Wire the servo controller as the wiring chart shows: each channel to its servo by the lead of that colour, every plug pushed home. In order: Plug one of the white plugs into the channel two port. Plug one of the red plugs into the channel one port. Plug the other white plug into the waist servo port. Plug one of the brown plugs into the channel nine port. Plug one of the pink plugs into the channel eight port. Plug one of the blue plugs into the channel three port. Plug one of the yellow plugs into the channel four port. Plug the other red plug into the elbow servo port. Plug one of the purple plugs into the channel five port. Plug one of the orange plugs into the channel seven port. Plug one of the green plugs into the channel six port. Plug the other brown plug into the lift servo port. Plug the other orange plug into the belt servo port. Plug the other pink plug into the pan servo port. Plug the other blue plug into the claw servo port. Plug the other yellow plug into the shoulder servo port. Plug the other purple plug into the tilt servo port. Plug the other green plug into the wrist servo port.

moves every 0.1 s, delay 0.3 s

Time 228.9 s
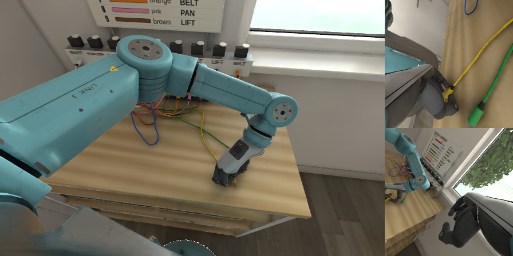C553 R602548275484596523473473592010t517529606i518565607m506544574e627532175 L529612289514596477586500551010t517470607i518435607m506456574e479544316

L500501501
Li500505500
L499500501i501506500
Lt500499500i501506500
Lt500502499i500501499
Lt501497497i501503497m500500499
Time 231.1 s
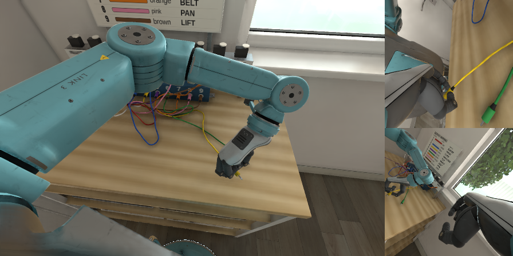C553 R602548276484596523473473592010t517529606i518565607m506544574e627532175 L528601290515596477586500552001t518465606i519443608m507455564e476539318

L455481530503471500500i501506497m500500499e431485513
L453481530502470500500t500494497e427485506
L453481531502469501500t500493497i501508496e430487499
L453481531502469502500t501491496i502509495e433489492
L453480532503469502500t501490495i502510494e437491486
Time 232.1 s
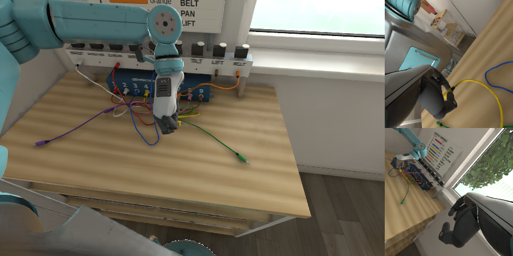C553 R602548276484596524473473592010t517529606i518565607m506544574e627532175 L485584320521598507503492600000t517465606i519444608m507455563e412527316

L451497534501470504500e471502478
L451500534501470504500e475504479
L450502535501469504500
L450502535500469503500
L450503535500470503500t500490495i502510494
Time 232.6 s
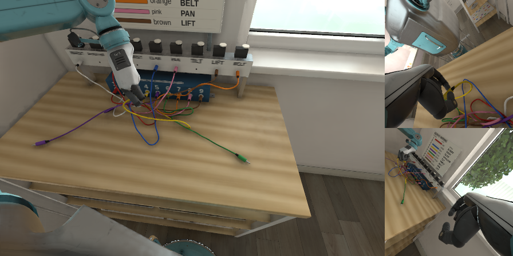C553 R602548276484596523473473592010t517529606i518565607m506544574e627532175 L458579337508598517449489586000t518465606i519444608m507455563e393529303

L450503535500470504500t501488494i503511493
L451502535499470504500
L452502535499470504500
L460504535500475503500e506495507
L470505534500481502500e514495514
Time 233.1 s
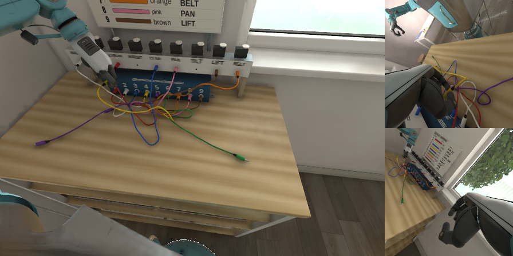C553 R602549276484596523473473592010t517529606i518565607m506544574e627532175 L431581356492598516412485545000t518465606i518444608m507455563e388532298

L484506534500488502500
L496508530
L502507523501499501500
L503504515
L502502508t500492496i502508495
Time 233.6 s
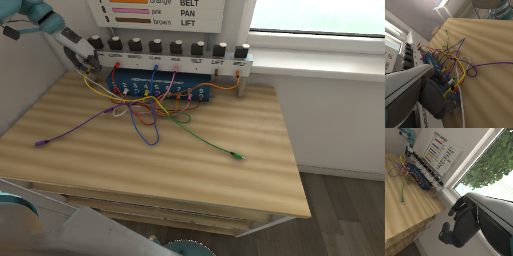C553 R602548276485596523473473592010t517529606i518565607m506544574e627532175 L414582372484598510402483512000t518465606i519444608m507455563e393531304

Lt500496498i501505497
hold
hold
hold
hold
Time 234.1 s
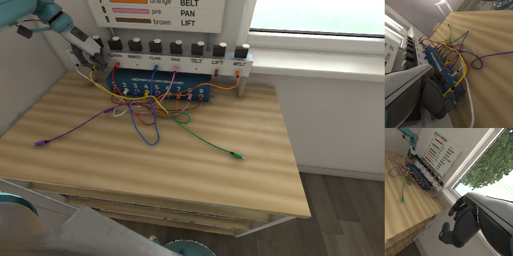C553 R602548276484596523473473592010t517529606i518565607m506544574e627532175 L414585379483598510402482511001t518465606i519444608m507455563e401531310

hold
hold
hold
hold
hold
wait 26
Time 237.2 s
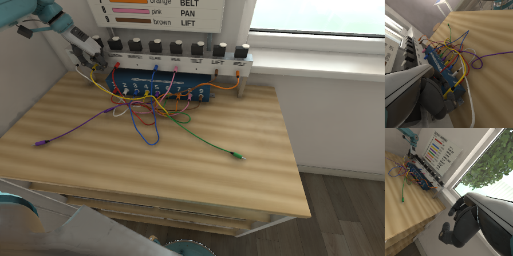C553 R602548276484596523473473592010t517529606i518565607m506544574e627532175 L414585379483598510402482511001t518465606i519444608m507455563e401531310

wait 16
L500500503
L500500505
L501500505
L501500504
L500501504502501500500
L500501504504502500500
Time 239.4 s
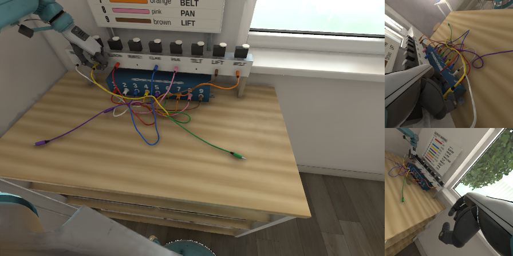C553 R602548276484596523473473592010t517529606i518565607m506544574e627532175 L414585380483598510402482511001t518465606i519444608m507455563e404532312

L499500503504502500500
hold
Lt500494498i502507495
Lt500493497i502508494
Lt500492496i502509494
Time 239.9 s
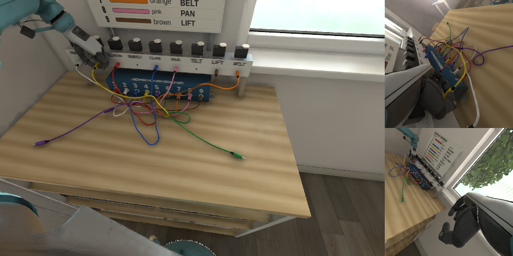C553 R602548276484596523473473592010t517529606i518565607m506544574e627532175 L414585382484597515402482512001t518465606i519444608m507455563e403532312

Lt500490496i501510494
Lt500489495i501511493
hold
Lt501489494i502512492
hold
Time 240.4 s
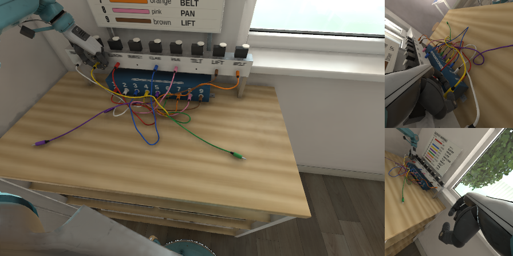C553 R602548276484596523473473592010t517529606i518565607m506544574e627532175 L414585382484597515402482512001t518465606i519444608m507455563e403532312

hold
L499500500507503499500t502483490i502516488
L499499501514505498500t503481489i503517487
L499498502512504498500t503479488i504519486
L499498503506502499500i504519486
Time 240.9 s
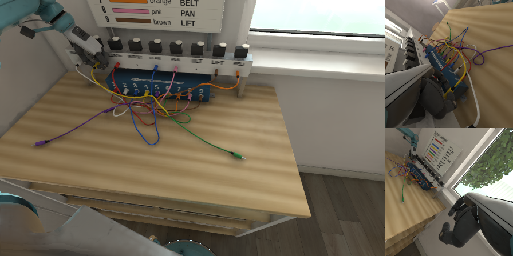C553 R602548276484596523473473592010t517529606i518565607m506544574e626532175 L414585382484597519403482513001t518465606i520445608m507455563e401532310

L499498506503501499500
L499498508i505520485
L499498509
L499498510
L499499509
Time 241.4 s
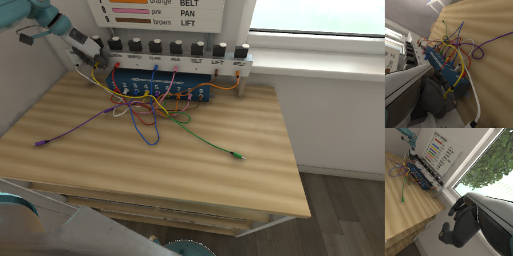C553 R602548276484596524473473592010t517529606i518565607m506544574e627532176 L414585384487595530403482516000t519464606i519444609m507455563e397533307

L499499507
hold
hold
L499500503500499500500t500485491i503516490
L500500500t500494497i501506497
L500500500500500501500t500501500i500499500
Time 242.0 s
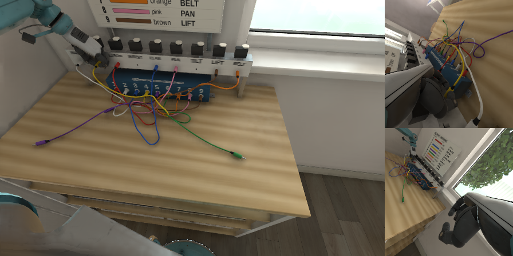C553 R602548276484596524473473592010t517529606i518565607m506544574e627532176 L414585385487595530403482516000t519464606i519444609m507455563e399533309

L499499499t500501500
L499494496500499500500t500502500i499498500
L497489490500496499500t500503500i499498500
L493485477500490499500t500506501i499493499m500500502
L491485465500483499500t499505500m500501506
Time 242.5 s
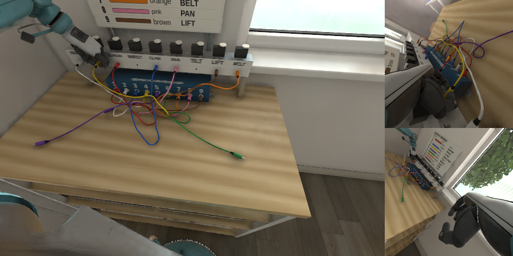C553 R602548276484596523473473592010t517529606i518565607m506544574e627532175 L414584384486594530403481515002t519466606i518442609m507455563e397532307

L488491455500475498500t499502500m500502507
L486497450500470497500m500501507
L485503452500468496500t499500500m500500506e470525442
L484506457500467496500e479527447
Re500499500 L483509465500467496500i500501500e486525453
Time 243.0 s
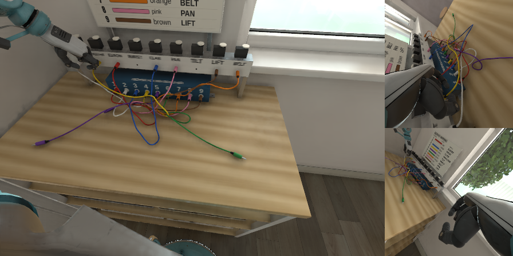C553 R602548276484596523473473592010t517529606i518565607m506544574e627532175 L409578368480595525403483485010t518471606i517435608m507457569e382534290

L482511470501468497500e491520457
L481513472502468497500e495516461
L480515473501467498500m500500501e497515462
L480514474502467498500
L480514474502467498500
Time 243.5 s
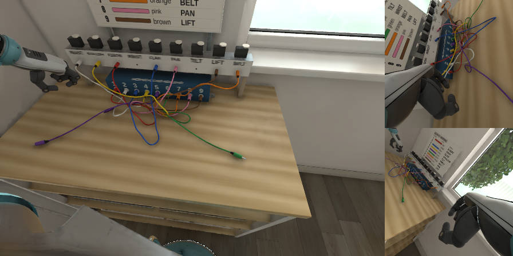C553 R602548276484596523473473592010t517529606i518565607m506544574e627531175 L399583345473596512432490428010t518471606i517436608m507456573e371548258

L481514474502467499500e502508470
L481514473502467499500e504511472
L481514474503468500500e505511475
L481516474502469500500e505510478
L484519476502472500500e505508481
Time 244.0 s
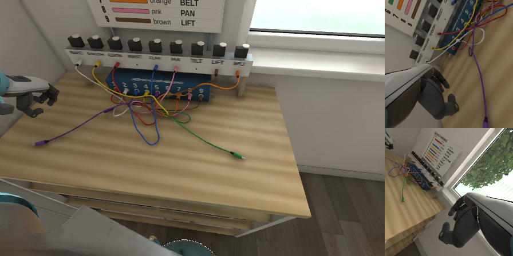C553 R602548276484596523473473592010t517529606i518565607m506544574e627531175 L388591331472596499486495401010t518471606i517436608m507457574e372554241

L487520478502476500500e506509485
L491516484501483501500
L494512490500489501500
L498506495500495500500
L499503498
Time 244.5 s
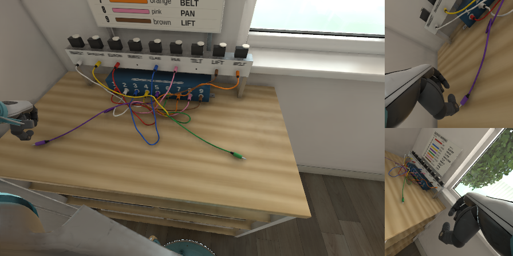C553 R602548276484596523473473592010t517529606i518565607m506544574e627531175 L381600318475596491532499405010t518471606i517436608m507457574e375559231

L500500500500500500500
L500500500
hold
hold
L500508500
L501516500
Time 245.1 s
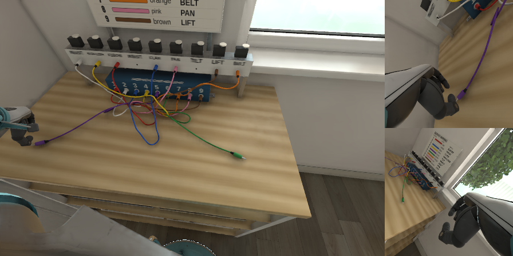C553 R602548275484596523473473592010t517529606i518565607m506544574e627531175 L380601317475596490536499407010t518471606i517436608m507457574e375559231

L501520500500501501500
L501520501501501501500e498494500
L501517501e497491502
L500511500e499496502
L500505500
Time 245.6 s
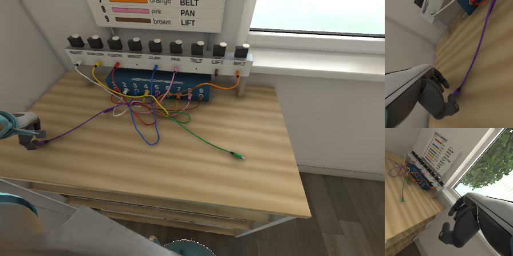C553 R602548276484596523473473592010t517529606i518565607m506544574e627531175 L380609317474596490536500407010t518471606i517436608m507457574e375559231

hold
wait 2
L501500500t500495500i501506500
L502501501
Li501506500
L501501500t500498500i500506500
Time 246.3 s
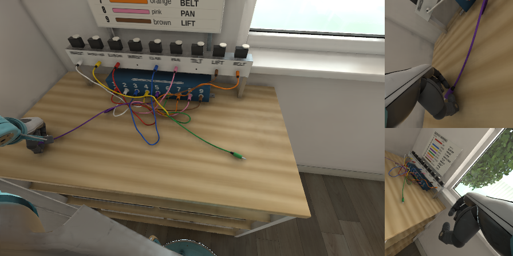C553 R602548276484596523473473592010t517529606i518565607m506544574e627531175 L381612317474596490535500407009t518471606i517436608m507457574e374558231

Li500505500
Lt500501499i500502499
Lt501495496i501506496m500500497
L500500500t501490494i502509493
L500495500t501489494i502510494m500500497
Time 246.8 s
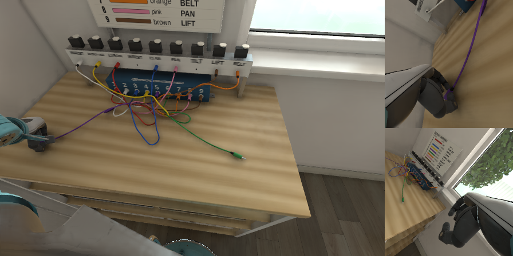C553 R602548276484596523473473592010t517529606i518565607m506544574e627531175 L381613317474596491535501406002t517467607i518444609m507457574e374558232

L500488500t501489495m500500497
L500482500t500493497i501507497m500500497
L500478500t500495498i501506498m500500497e499496500
L500481500i501506497m500500497e500500500
L500486500m500500497
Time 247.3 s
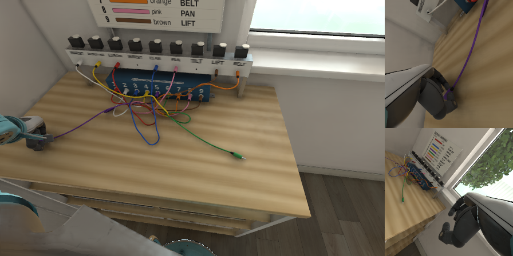C553 R602548276484596523473473592010t517529606i518565607m506544574e627531175 L381609317474596491535500407001t518466606i519444608m507456570e374557231

L500492500m500500497
hold
Lm500499497
hold
L501500501
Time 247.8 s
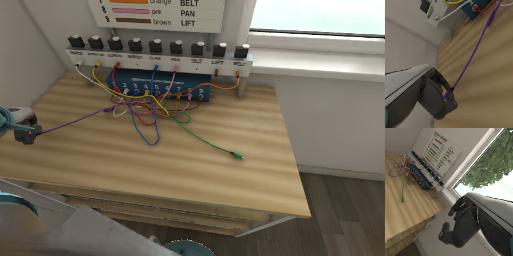C553 R602548276484596523473473592010t517529606i518565607m506544574e627531175 L381602317474596491535500407001t517466606i519444608m507456565e374556231

L507497504499504499500
L515493508499508499500
L528488513499515499500
L539484518499520498500
L546481522498524498500e494493532
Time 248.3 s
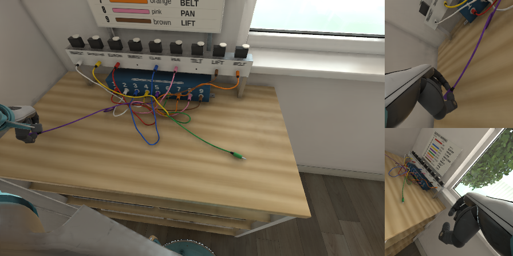C553 R602548276484596523473473592010t517529606i518565607m506544574e627531175 L384600319474596491530499405001t517466606i519444608m507455563e373555233

L548480523498525498500e496493538
L549480524498526498500e498491542
L549480524498526498500t501494497i501507496
L549479524497525498500t501492496i502508495
L549479523497525498500t501491495i502510494
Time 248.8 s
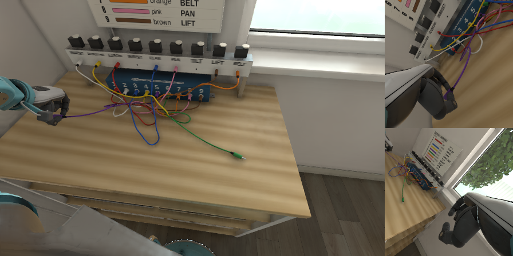C553 R602548276485596523473473592010t517529606i518565607m506544574e627531175 L405592329475597498492496400001t517466606i519444608m507455563e371552246

L549480523497526498500t501495497i501506496
L549480522497526499500t501494497
L550482522498525499500
L551485520498525499500t501493497i502508496
L553491516497525500500t501492496i502509495
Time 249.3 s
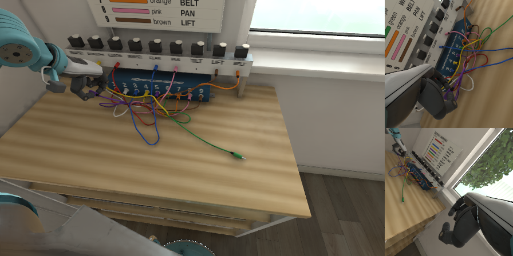C553 R602548276485596523473473592010t517529606i518565607m506544574e627531175 L434580344478597504443491418001t518466606i519444608m507455563e375539277

L555496512497525500500t501490495i502510494e529478541
L556500509498526500500t501489494i502511493
L557501508498526500500t501488494i502512492
L557504507498525501500
L558504507498525501500
